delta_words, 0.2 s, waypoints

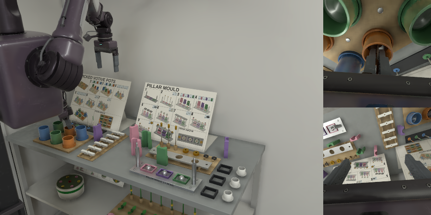R -254 309 1298, 0 100 0, -75 0 67, 110. L -519 678 1444, 21 98 5, -25 0 97, 6. Base. Camera 729, -1 37 93, 100 3 0

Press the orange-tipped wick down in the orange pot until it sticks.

R left 1 up 1 near 1 tipaway 0 L left 1 down 10 tipaway 0 open 2 B500500500
